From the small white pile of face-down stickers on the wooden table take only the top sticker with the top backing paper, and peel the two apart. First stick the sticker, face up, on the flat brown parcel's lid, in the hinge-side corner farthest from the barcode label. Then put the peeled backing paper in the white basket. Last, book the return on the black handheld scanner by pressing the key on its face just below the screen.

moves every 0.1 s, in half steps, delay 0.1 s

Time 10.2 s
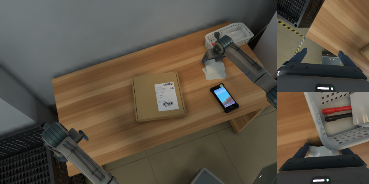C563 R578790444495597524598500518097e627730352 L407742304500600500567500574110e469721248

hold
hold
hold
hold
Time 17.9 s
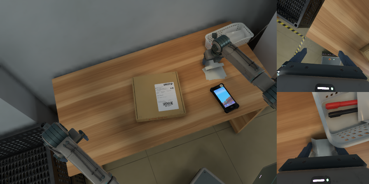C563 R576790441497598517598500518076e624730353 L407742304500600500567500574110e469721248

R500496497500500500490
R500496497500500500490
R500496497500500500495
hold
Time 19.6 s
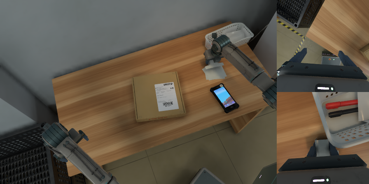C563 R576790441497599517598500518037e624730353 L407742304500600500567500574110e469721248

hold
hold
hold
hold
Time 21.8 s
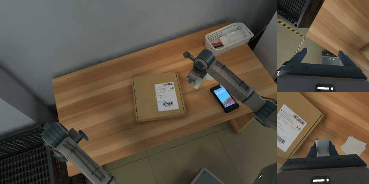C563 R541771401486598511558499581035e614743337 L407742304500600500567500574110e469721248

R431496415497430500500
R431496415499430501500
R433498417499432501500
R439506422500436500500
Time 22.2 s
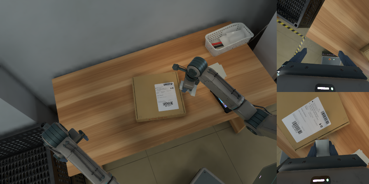C563 R532771389484599505529500596035e604747330 L406742304500600500567500574110e469721248

R446516432500446500500
R463524452500462500500
R479528473
R494522489
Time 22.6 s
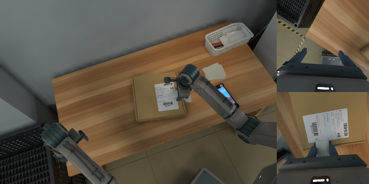C563 R521773377483599499494500600035e595750321 L406742304500600500567500574110e469721248

hold
hold
hold
hold
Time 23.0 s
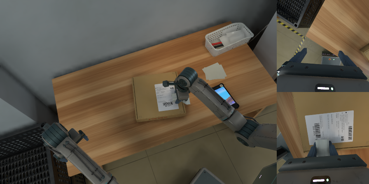C563 R521776376483599498490500600035e594751320 L407742304500600500567500574110e469721248

hold
hold
hold
R503498500
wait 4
R500502497501498501500
R497506494
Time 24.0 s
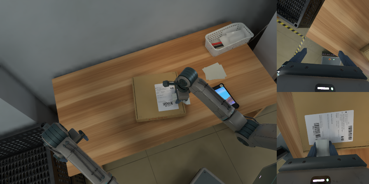C563 R521776376483599498490500600035e595751320 L406742304500600500567500574110e469721248

R497508494
R498508496
R500506497
R501504499
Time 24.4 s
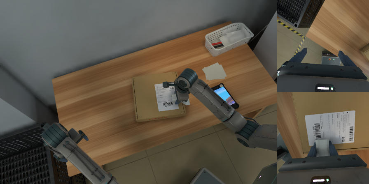C563 R520778375482598498489500599035e594751319 L406742304500600500567500574110e469721248

R501502499
R501502499
R501502499
R501502499
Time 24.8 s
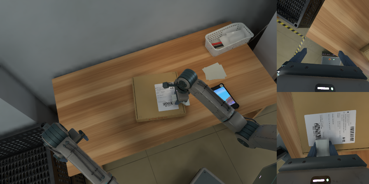C563 R520779375482598498489500599035e595751319 L406742304500600500567500574110e469721248

R501498499
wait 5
R501496499500500500510
R501496499500500500517
hold
hold
hold
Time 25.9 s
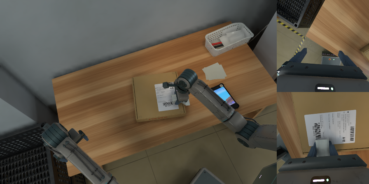C563 R520779375483598498489500599035e595751319 L406742304500600500567500574110e469721248

hold
hold
R501498499500500500514
hold
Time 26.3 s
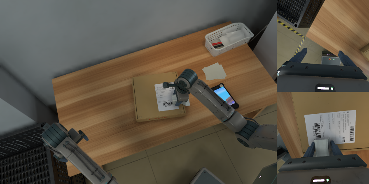C563 R520778375482598498489500599062e595751319 L406742304500600500567500574110e469721248

R501498499500500500514
hold
R500496497500500500511
hold
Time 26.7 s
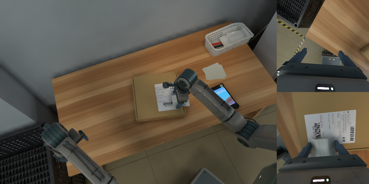C563 R520779376483598498489500599089e595751319 L406742304500600500567500574110e469721248

R500496497500500500507
hold
R501498499500500500505
hold
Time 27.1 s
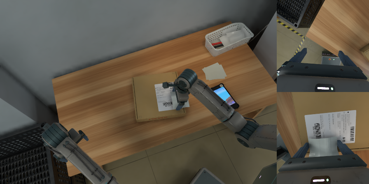C563 R520778375483598498489500599103e594751319 L406742304500600500567500574110e469721248

hold
hold
hold
hold
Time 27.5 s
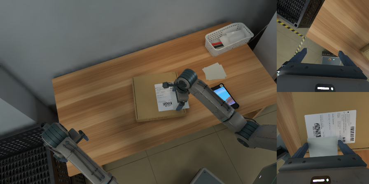C563 R520778375483598498489500599103e595751319 L406742304500600500567500574110e469721248

R506494500501500499505
R513492498501500499506
R527490500
R540492501
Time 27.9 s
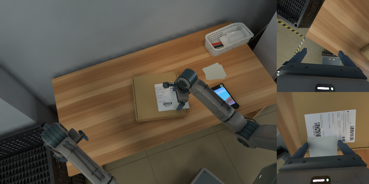C563 R521778375483599498489500599103e595751319 L406742304500600500567500574110e469721248

R551494503
R555496505
R553504505
R544508502
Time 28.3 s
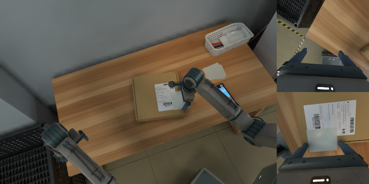C563 R529778376483599499489500599109e602751320 L407742304500600500567500574110e469721248

R530512500
R517512499
hold
hold
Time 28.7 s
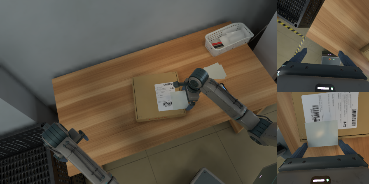C563 R533780376483599498489500599109e608751321 L407742304500600500567500574110e469721248

hold
hold
R501498499501500501497
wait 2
R500498497
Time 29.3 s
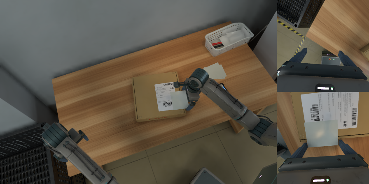C563 R533780377483599499489499599106e609751321 L406742304500600500567500574110e469720248

R500498497500500500497
hold
hold
hold
